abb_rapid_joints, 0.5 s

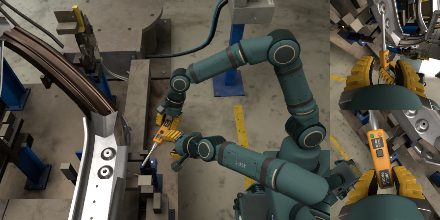R joints -11 18 -14 99 7 47 108, 578 -195 499, 29 34 -90, 88 -47 10, 32. L joints -27 19 5 111 -55 13 -60, 559 -71 561, 65 -45 -62, 41 -48 78, 45. Torso joints 24. Camera 513 449 1434, 6 -61 -79, -100 -2 -6
T_ROB_R: MoveAbsJ [-10.5,17.8,-14.0,99.1,7.2,47.3,107.6], vmax, fine, tool0;
T_ROB_R: g_MoveTo 31.9;
T_ROB_L: MoveAbsJ [-27.4,19.2,4.7,111.1,-55.3,13.1,-59.9], vmax, fine, tool0;
T_ROB_L: g_MoveTo 45.0;
Set_torso [24.1];

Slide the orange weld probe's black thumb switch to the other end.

T_ROB_R: MoveAbsJ [-11.4,17.6,-13.7,98.7,7.4,47.7,109.1], vmax, fine, tool0;
T_ROB_R: g_MoveTo 22.9;
T_ROB_L: MoveAbsJ [-28.3,19.3,3.8,111.2,-56.2,12.9,-58.7], vmax, fine, tool0;
T_ROB_L: g_MoveTo 43.5;
